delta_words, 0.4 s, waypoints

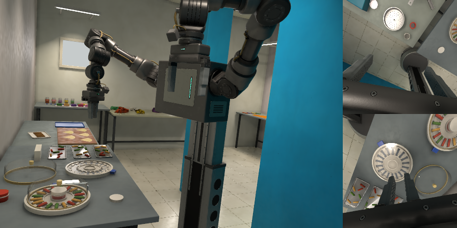R -360 207 1265, 1 100 0, -39 1 -92, 20. L 42 23 740, 0 100 0, -66 0 75, 110. Base. Camera 509, 1 13 99, 100 -9 0

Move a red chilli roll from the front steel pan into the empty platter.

R left 67 down 80 away 34 cw 26 L right 0 B500500500
